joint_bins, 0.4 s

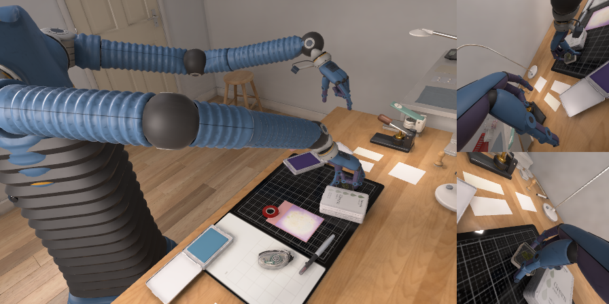R joints 91 22 -123 64 -120 44 -98, 977 -186 22, 3 -1 -100, 97 -24 3, 38, tips 15 3 143, 15 78 142, 6 35 80, -9 32 70. L joints 71 14 -50 48 75 -62 -47, 1029 76 193, 20 -3 -98, -44 89 -11, 74, tips 15 21 141, 15 -103 142, 6 -34 81, -9 -32 71. Torso joints 398. Camera 638 -937 731, -3 82 -57, 99 -5 -12

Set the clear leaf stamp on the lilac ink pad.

128 128 128 128 128 128 128 43 128 138 130 129 116 125 129 128 125 128 128 126 130 130 124 128 132 129 129 164 128 128 128 128 128 128 128 128 128 128 128 128 127
